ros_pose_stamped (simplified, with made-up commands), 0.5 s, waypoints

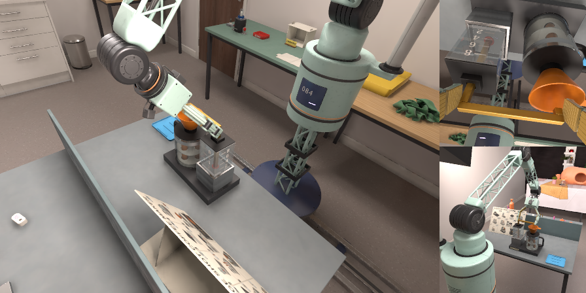R 701 -81 278, -65 1 -76, 0 -100 -1, 161. Camera 1118 428 767, -53 -52 -68, -75 66 7
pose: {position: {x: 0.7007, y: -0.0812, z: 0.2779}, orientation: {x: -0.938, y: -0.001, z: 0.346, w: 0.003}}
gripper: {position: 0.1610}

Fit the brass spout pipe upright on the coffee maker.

pose: {position: {x: 0.7002, y: -0.0820, z: 0.2772}, orientation: {x: -0.938, y: 0.003, z: 0.346, w: 0.002}}
gripper: {position: 0.1742}
